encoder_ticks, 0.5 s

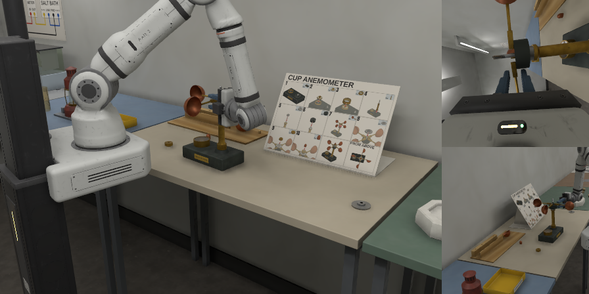R joints 39 44 122 59 96 103, 427 -54 230, 15 99 -3, -3 -2 -100, 24. Torso joints 606. Base. Camera -444 -1187 594, 58 74 -34, 78 -63 -2
2496,2553,3434,2724,3137,3224,24,606,0,0,2048

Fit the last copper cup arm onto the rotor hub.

2520,2553,3408,2696,3150,3237,24,606,0,0,2048
